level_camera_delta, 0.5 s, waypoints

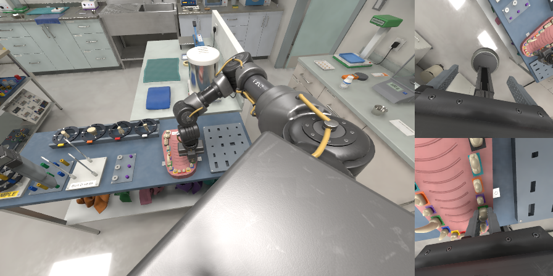R -73 666 395, 0 100 0, 99 0 15, 17. L -310 251 63, 0 100 0, 69 0 73, 110. Base. Head -47 52. Camera 714, 0 78 62, 100 0 0

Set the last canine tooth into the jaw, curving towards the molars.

R500498500500500500516 L500500500 B500500500
